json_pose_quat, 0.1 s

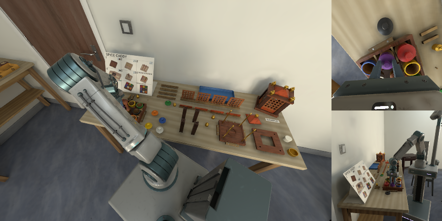R 562 -176 76, -1 0 -100, 0 -100 0, 30. Base. Head -55 52. Camera -33 89 743, 36 -50 -79, -82 -58 0
{"arm": {"position": [0.562, -0.176, 0.076], "rotation": [0.001, 1.000, -0.002, -0.007], "gripper": 0.030}, "base": [0.000, 0.000, 0.000], "head": [-0.953, 0.907]}

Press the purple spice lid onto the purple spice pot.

{"arm": {"position": [0.562, -0.176, 0.078], "rotation": [0.000, 1.000, -0.002, -0.008]}}
